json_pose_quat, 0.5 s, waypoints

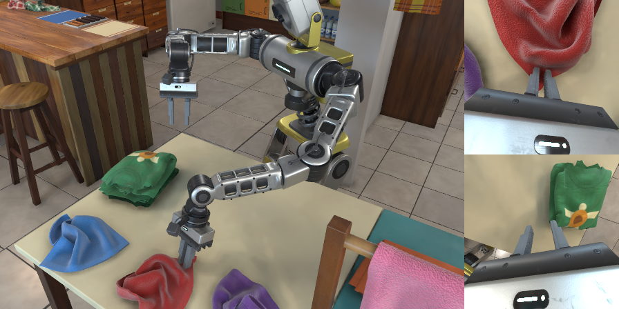R 470 -48 1050, 20 28 -94, 82 -57 0, 36. L 637 306 858, 30 6 -95, 21 -98 0, 11. Base. Camera 901 957 1659, -44 -70 -56, -85 53 1
{"right": {"position": [0.470, -0.048, 1.050], "rotation": [0.080, -0.871, -0.459, -0.155], "gripper": 0.036}, "left": {"position": [0.637, 0.306, 0.858], "rotation": [0.016, -0.982, -0.107, -0.156], "gripper": 0.011}, "base": [0.000, 0.000, 0.000]}

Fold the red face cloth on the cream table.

{"right": {"position": [0.470, -0.047, 1.050]}, "left": {"position": [0.637, 0.306, 0.854], "rotation": [0.016, -0.982, -0.107, -0.157], "gripper": 0.005}}
